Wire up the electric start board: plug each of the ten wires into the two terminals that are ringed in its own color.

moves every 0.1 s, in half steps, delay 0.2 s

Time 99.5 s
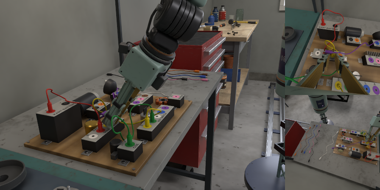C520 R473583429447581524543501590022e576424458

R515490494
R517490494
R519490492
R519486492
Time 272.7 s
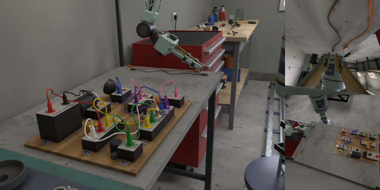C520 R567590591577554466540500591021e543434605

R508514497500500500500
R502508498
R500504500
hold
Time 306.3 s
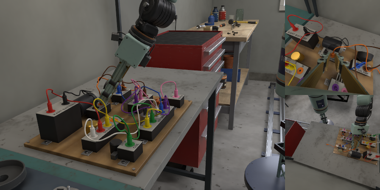C520 R463583473445583509518501598021e562410492

hold
R506490499
R514476497
R529454495
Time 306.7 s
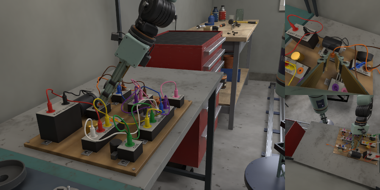C520 R463582473445583509518501598021e562410492

R541436496502500498500
R553418498510496499500
R560410504520492500500
R556422524534486498500
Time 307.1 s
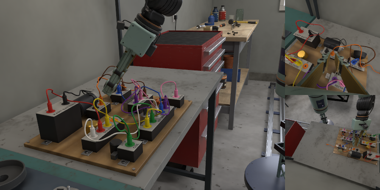C520 R469572472445583509517501598021e567402492

R546444545545482493500
R529474563550482487500
R518492572550484485500
R512502574548484481500
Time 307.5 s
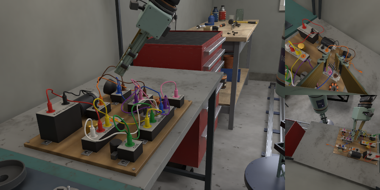C520 R479557478444580522505477597021e579389491

R509502571547484477500
R507502569543484470500
R507504567542486466500
R507504565538486464500
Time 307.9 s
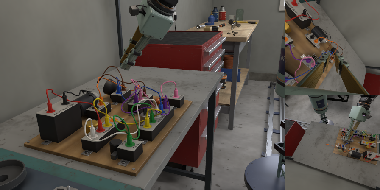C520 R482556493451577540487448585021e578391491

R507504563534486461500
R505506563528484459500
R503512563525484456500
R503516563521484456500
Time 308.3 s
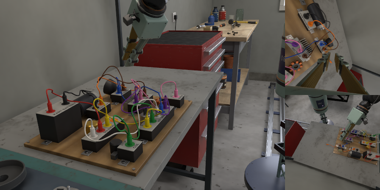C520 R483557506466577554463436567021e573395492

R504520559517486454500
R504524557513484453500
R502532555509484451500
R502538555505484452500
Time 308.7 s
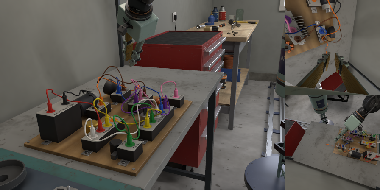C520 R484560519485577561435445553021e565402497

R503546551501484452500
R503552549497482451500
R502556542493482453500
R500558534492484459500
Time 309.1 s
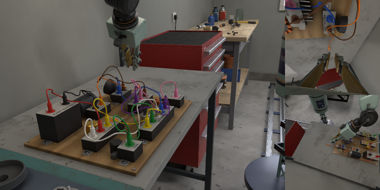C520 R485568530505578562414471543021e555412504

R501554526491486467500
R503540514494492481500
R501526508
R502512502
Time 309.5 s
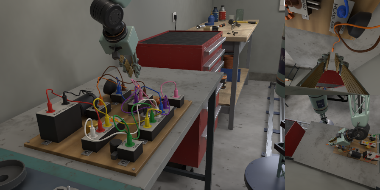C520 R485580536521578559406500534021e545427510

R500506500
hold
R500500500
hold
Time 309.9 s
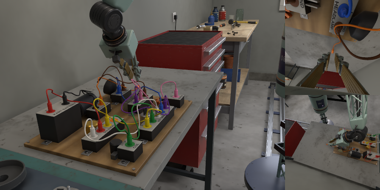C520 R485582537521578559406500534021e544430511

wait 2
R501508506
R505516513
R508530523
R509540527502498500500
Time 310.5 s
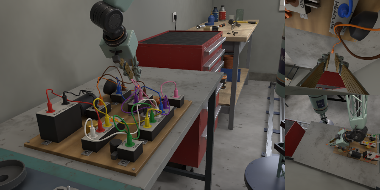C520 R485583537521578559406500534021e544430511

R509544525
R508538517
R505524511
R501516506
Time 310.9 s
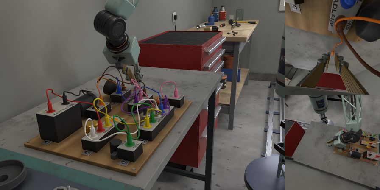C520 R487591542521577560406500533021e541434513

R502508504
R502504502
hold
hold
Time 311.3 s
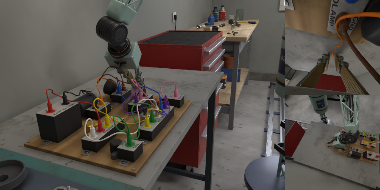C520 R488594544521577560406500533021e540436513

R500500500500500500478
hold
hold
hold
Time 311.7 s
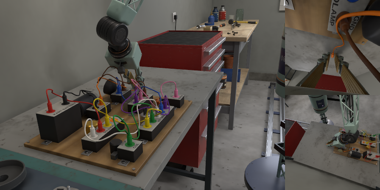C520 R488595544520577560406500533020e540436513

hold
hold
R498488500
R498474498498500500500
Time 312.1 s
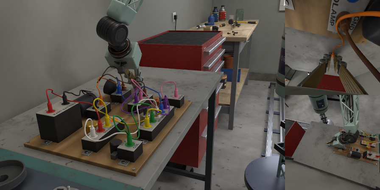C520 R488595544520577560406500533011e540436513

R493452487494498499500
R485434474486498501500
R473414455478496502500
R464406442470496503500
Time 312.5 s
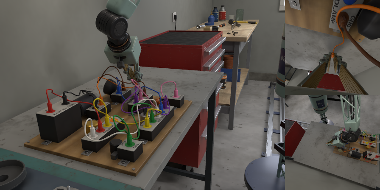C520 R487588542519579558405500531011e542432514

R459402429465494504500
R458404425461494504500
R459410415457494504500
R460420405453492505500
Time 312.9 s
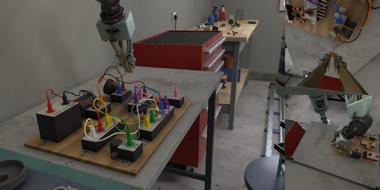C520 R480568530515590542404503527011e549415517

R465434394451492505500
R470444386449490507500
R474458381445490506500
R477466377443490506500
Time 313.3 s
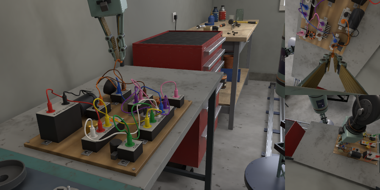C520 R472553509510598514402507520011e556402521

R481476377443490506500
R483482376443490506500
R491488374443492508500
R498494371443492508500
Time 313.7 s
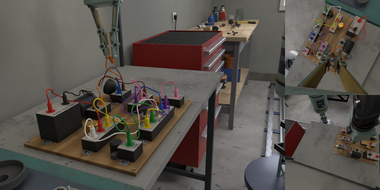C520 R468546484507598481401508509011e558398524

R510506370443492506500
R517524377445492506500
R519560399449492507500
R516590427455492505500
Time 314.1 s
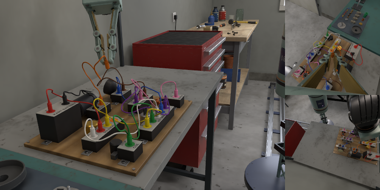C520 R469546458505585448400506500011e556401524

R510608461461494504500
R505608486468496503500
R502588498476498503500
R500568502486500503500
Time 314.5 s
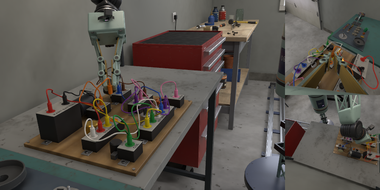C520 R472564444506569428400501493011e547417523

R502544502
R502526502
R502514500
R500508500
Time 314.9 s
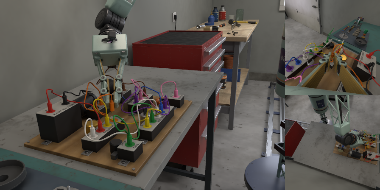C520 R472576445506561421400499492011e539431526

hold
hold
hold
hold
hold
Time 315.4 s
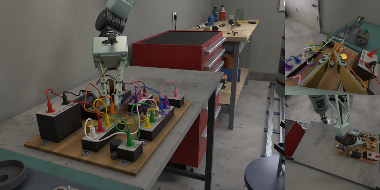C520 R472577445505562422400499492011e539432525

R502510502
R501518506498500502500
R502520502
R500512498
R500508496
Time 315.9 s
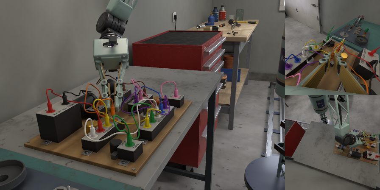C520 R472580445505562421400498492011e538433526

R500508496
R500510498
R500512500
R500514500
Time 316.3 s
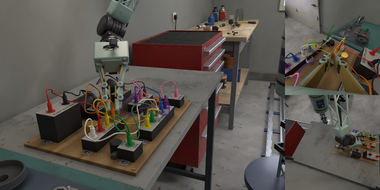C520 R472581445505561421400498492011e538435525

R500518500
R500520500
R500522498
R500520498
